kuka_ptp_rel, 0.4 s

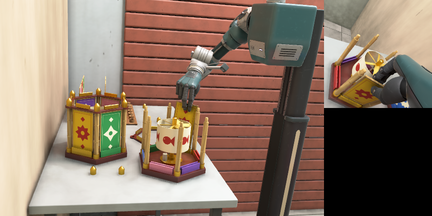R joints 32 33 -62 131 28 -67 20, 372 77 188, 13 13 -98, 53 83 18, 0, tips 15 38 124, 24 52 126, 7 53 125, -10 43 56, -22 42 51. Torso joints 776. Base. Camera 666 1198 514, -17 -95 -28, -99 15 7

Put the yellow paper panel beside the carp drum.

PTP_REL {A1 -0.11, A2 -0.38, A3 -0.25, A4 -1.42, A5 0.69, A6 0.51, A7 -0.33}
